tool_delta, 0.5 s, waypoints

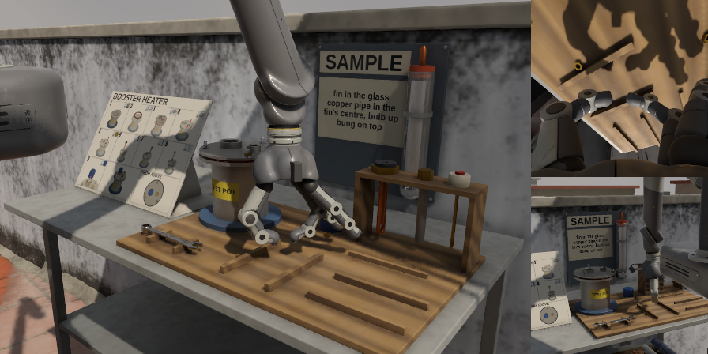R 35 332 798, 1 100 -7, 95 1 31, 20, tips 0 -23 158, 30 123 159, 0 21 160, -30 125 157. Base. Camera 385, 0 26 97, 100 0 0

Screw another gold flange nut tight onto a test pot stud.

R524531525502502476501t500500500i500502498m500500500r500500500 B500500500
